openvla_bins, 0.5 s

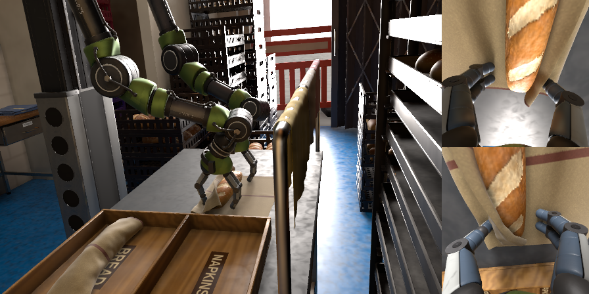R -4 154 1061, 8 95 29, 95 2 -31, 68, tips 0 -43 145, 12 41 147, -12 42 147. L 56 95 1241, 7 96 29, -95 -2 30, 68, tips 0 43 146, 12 -42 147, -12 -42 146. Base. Camera 470, -8 -95 -29

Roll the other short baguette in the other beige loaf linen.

128 128 128 128 128 129 138 128 128 128 128 128 128 128 128 128 127 129 128 128 128 128 137 128 128 127 128 128 128 128 128 128 128 128 128
